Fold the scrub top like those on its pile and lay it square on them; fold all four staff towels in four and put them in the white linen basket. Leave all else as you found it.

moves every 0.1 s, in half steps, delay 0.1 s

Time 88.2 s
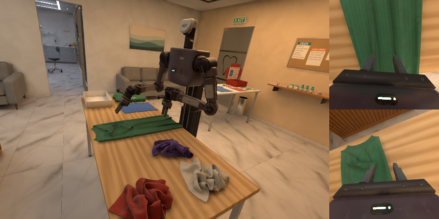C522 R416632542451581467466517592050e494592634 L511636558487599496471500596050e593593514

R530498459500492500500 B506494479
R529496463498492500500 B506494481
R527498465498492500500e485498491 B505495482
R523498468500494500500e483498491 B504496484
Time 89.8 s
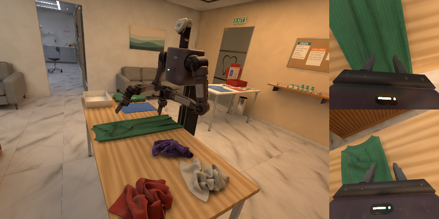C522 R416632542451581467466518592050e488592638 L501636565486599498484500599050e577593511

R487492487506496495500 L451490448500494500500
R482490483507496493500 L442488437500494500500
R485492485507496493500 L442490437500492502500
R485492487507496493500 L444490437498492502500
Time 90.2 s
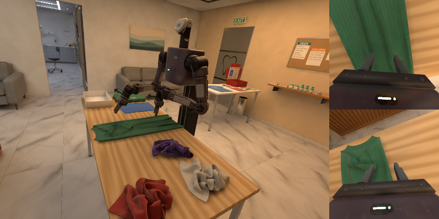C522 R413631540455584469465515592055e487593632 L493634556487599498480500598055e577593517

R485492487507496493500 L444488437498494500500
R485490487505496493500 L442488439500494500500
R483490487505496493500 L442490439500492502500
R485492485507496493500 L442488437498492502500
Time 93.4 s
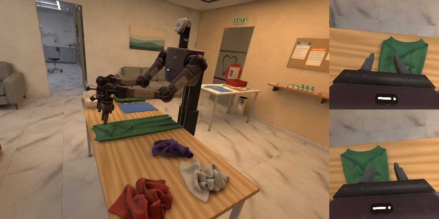C522 R389622521486599492450500587055e462573589 L416622475486599492450500586055e511573505

R502502502 L502502502
R502514502e492508497 L502514502e491504493
R502530502e494526497 L502530502e491522493
R502544502e494536497 L504544500e493534495
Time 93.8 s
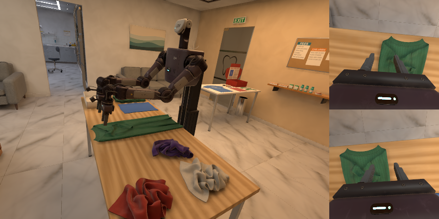C522 R389626521486599492450500587055e462577589 L416626475486599492450500586055e510576504

R502550502e494536497 L502550502e494534497
R502544502e494534497 L502544502e494532497
R504540502e494534497 L502538502e494532499
R504536502e494532497 L502534502e494532499
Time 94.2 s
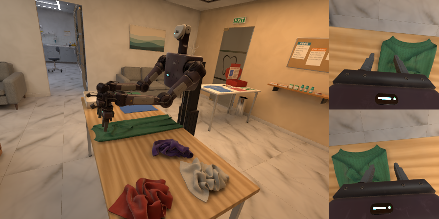C522 R389636521486599492450500587055e461586589 L416636475486599492450500586055e510585504

R502534502e494532497 L504534502e494532499
R502524502e493532495 L504524502e492530497
R502510502e495518494 L502510502e492516497
Le492500499
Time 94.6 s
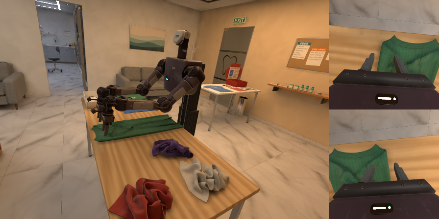C522 R389642521486599492450500587055e462593589 L416642475486599492450500586055e510592504

L502496502
hold
hold
R496518500496500498500 L502520496504500502500
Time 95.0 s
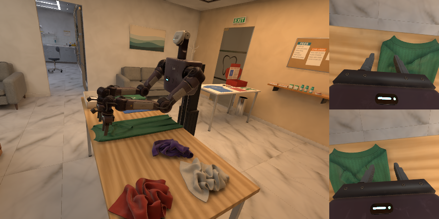C522 R389642521486599492450500587055e462593589 L416642475486599492450500586055e510592504

R490538501491500495500 L501538490506500503500
R490546503491500495500 L501546492508500503500
R494542501494500497500 L501544494508500503500
R498540502496500498500 L502542498504500504500
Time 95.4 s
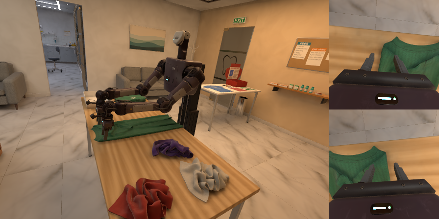C522 R387650521489599487450506586055e461592589 L416650474485599497450495586055e510592503

R502536502 L504536500
R504522504 L504522502
hold
hold
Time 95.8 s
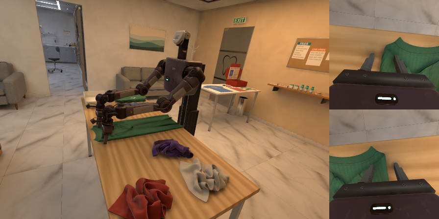C522 R387656521489598486450507586055e460592589 L416656473483599498450493586055e510591503

R502504502
hold
R502504502500500498493 L504504502500500500492
hold
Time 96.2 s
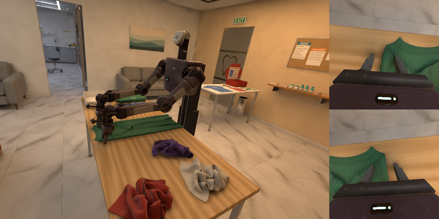C522 R387656521490599486450507586055e460591589 L416656473483599498450493586055e510591503

hold
hold
hold
hold
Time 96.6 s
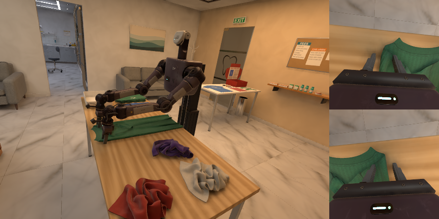C522 R387656521490599486450507586048e459591589 L416656473483598498450493586047e510591503

R504504502500500500492 L504504504500502498492
R506504499 L503502506
R506502497500500500491 L501502506500500500492
R508502495 L499502510
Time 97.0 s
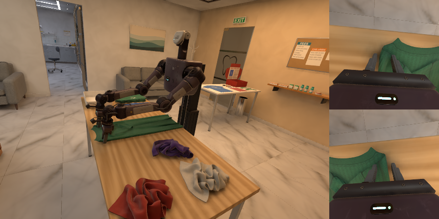C522 R387656520490599486450507586031e460591588 L415656474483598499450493586031e510591503

R508502495500500500492 L501502508500500498490
R509502493 L499502510500500498490
R508502495500500500490 L501502508500500500493
R509502493 L499502510500500500500
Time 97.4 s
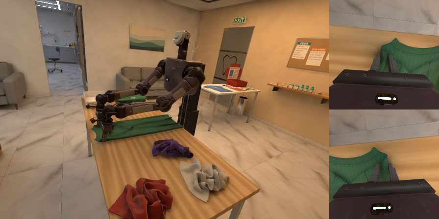C522 R388656519490598485450508586014e460591588 L414656476483599499450492586015e509590504

R508502495502500500493 L499502510500500498492
R507502493502500500493 L499502512500500498493
R508502495 L501502510498500500495
R510502495 L501502508
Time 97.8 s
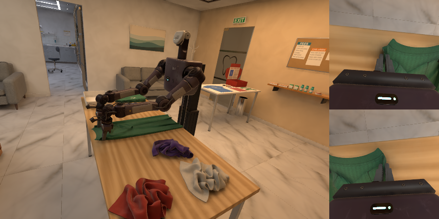C522 R389655517490599486450507586006e460590587 L413656477483599498450493586005e508590504

R510502495 L501502508500500500500
R507502493 L499502508
R508502495 L499502508
R506502497
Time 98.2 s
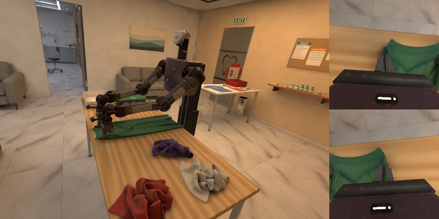C522 R390655516490599486450507586006e460590586 L413656478483599498450493586003e508590504

hold
hold
R506480503499500508500 L506480501494500503500
R509458505499500516500 L508458503487500507500
R513444509500502518500 L510444505483498510500
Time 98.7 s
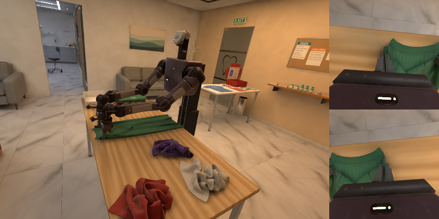C522 R390653516486598486449505586006e463594589 L413653479482598495450495587003e511593505

R515440509500502520490 L513440507483498512500
R515440509496500520500 L515440507485500513500
R515440509490500521500 L515442507487500517500
R515440511488500519500 L517440511488500521500
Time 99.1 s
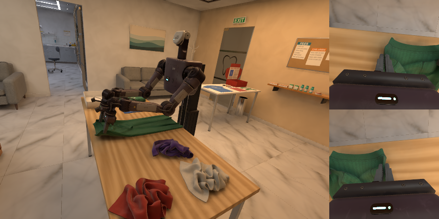C522 R393640518472594483450500586006e468601597 L415640480472595484450500586003e520600506

R519438512488500521500 L519438512488500521500
R521436514488500521500 L521438512488500521500
R523440514488500521500 L525438512488500521500
R526442516488500521500 L527442516486500521500
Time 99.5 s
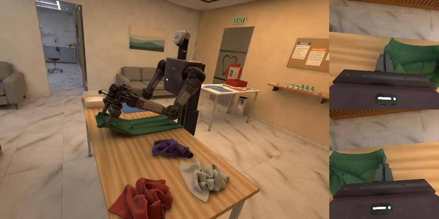C522 R397627520457587475450500586005e471606606 L419627482457587475450500586003e530606504

R530444519486500523500 L530444517486500523500
R536444521486502523500 L536446519486500523500
R540446523486500523500 L540446523486500523500
R543446526486500525500 L543446526486500523500
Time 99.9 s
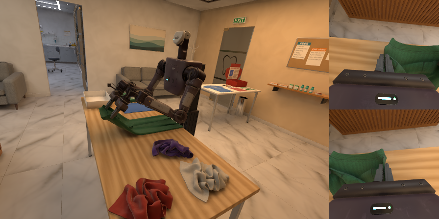C522 R403616524445577468450501587005e470607618 L425616486445577468450500587003e540607498

R543452526488500523500 L544452524488500521500
R527472516493500513500 L529472515493500513500
R510492505
hold
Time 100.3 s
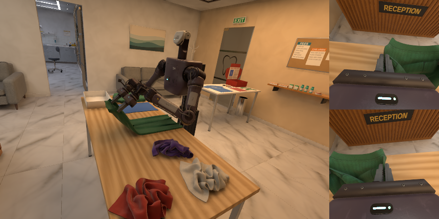C522 R411607529434564461450500586005e462602634 L434607490434565462450500587003e550602484

hold
L502498502498500500500
hold
hold
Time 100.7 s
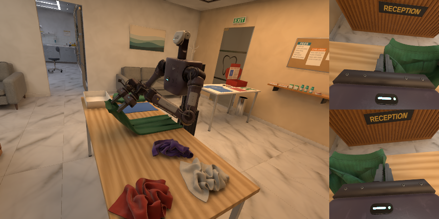C522 R411607529434565461450500586005e462602634 L433607490434565462450500587003e550602483

hold
hold
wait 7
B499500500
B495500500
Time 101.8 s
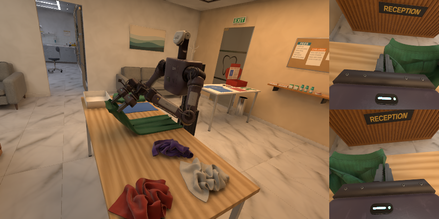C522 R411607529434565461450500586005e462602634 L433607490434565462450500587003e550602483

B486500500
B476500500
B467501500
B459501499
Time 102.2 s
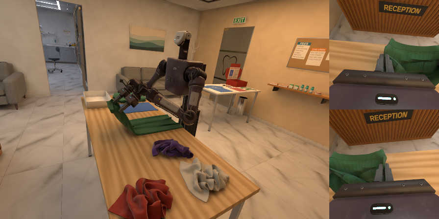C522 R415607531434565462450500586005e467602637 L437607493434565462450500587003e555602486

R504496502 B451501499
B445500500
B440500500
B436501499
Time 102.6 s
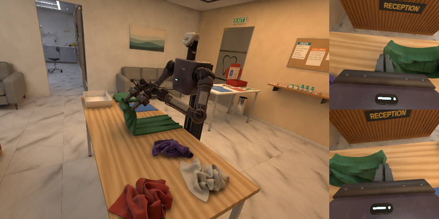C522 R437607543434565462450500586005e491602650 L459607505434565462450500587003e579602500

B434501499
B432501500
B432501500
B433501499
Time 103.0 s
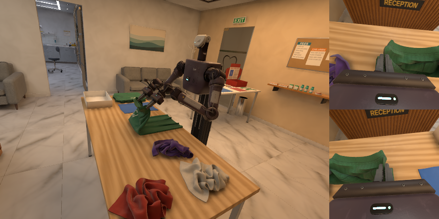C522 R462607558434565462450500587005e517602665 L484607520434565462450500587003e604602514

B436501499
B439501500
B444501500
B450500499
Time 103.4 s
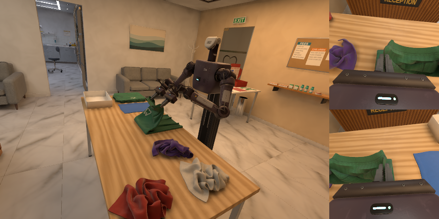C522 R484606571434564462450500587005e536602675 L506607532434565462450500587003e622602525

B458500499
B466501500
B474501500
B483500500
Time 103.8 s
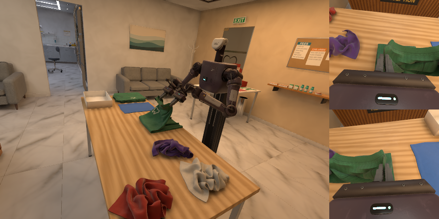C522 R502606581434564462450500587005e555602686 L524607543434565462450500587003e641602536

B492500500
hold
hold
hold
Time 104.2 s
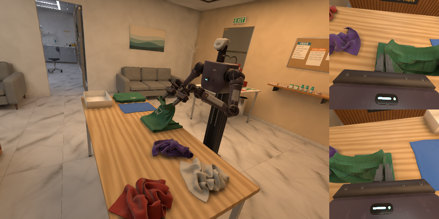C522 R504607582434565462450500587005e556602687 L526607544434565462450500587003e643602537

hold
hold
hold
hold
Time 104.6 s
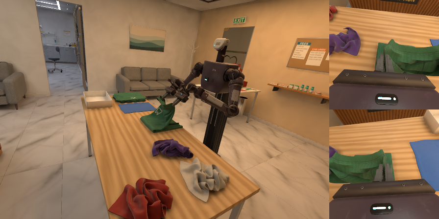C522 R504607583434565462450500587005e556602687 L526607544434565462450500587003e643602536

hold
hold
hold
hold
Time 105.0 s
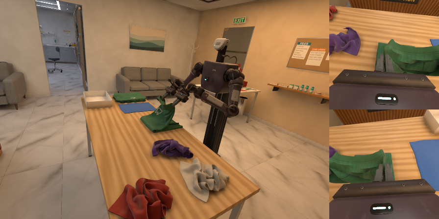C522 R504607583434565462450500587005e556602687 L526607544434565462450500587003e643602537

R481474490 L481474490
R460452475500500502500 L460450477498500502500
R451446468498500502500 L451444472
R451448470 L451446470498498502500
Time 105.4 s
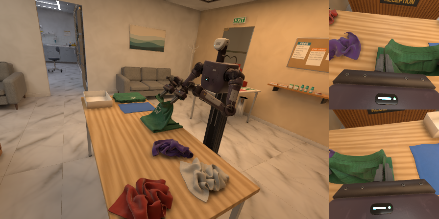C522 R497599578433564461450500587005e556603677 L519599540433564462450500587003e635603541

R451448472498500504500 L453448472
R453448472 L453448472498500504500
R451452472 L453454472498500504500
R451456470498500502500 L451456472
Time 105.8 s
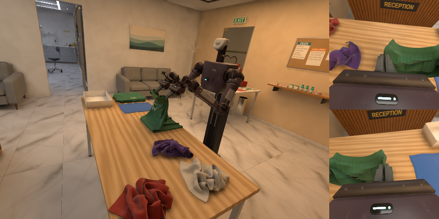C522 R487589572433563461450500587005e554601668 L509590534432563461450500587003e625601544

R451458470498500504500 L451456470496500504500
R451458472499500506500 L451458472496500504500
R451460472497500506500 L451460470496500504500
R451462470 L451462472496500504500
